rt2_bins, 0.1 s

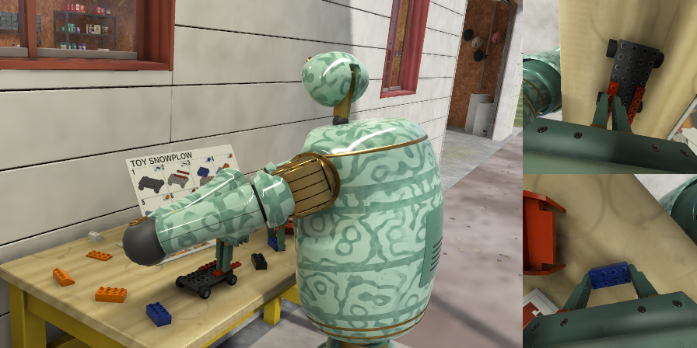R 346 -191 18, -10 -14 -99, -78 62 -1, 63. L 344 115 54, 1 0 -100, 99 -15 1, 9. Base. Camera -250 1097 590, 44 -86 -25, -88 -47 8

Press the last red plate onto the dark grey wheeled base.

0 128 128 128 128 128 128 139 128 128 125 128 128 128 254 128 128 128
